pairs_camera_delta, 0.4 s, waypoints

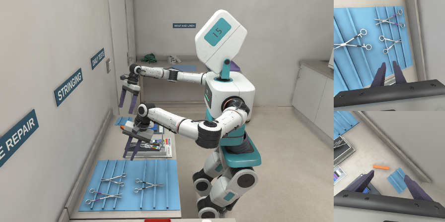R -263 -15 1549, -27 94 19, -63 -33 70, 112. L -179 212 1142, -36 84 40, -93 -37 -8, 26. Base. Camera 778, 0 -90 -43

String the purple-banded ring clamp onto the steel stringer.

R: position x=+0 y=+0 z=+0 | L: position x=-23 y=+34 z=-65 rotation rx=+16.4 ry=-37.7 rz=-18.2 | base forward=+0 left=+0 turn_left=+0.0
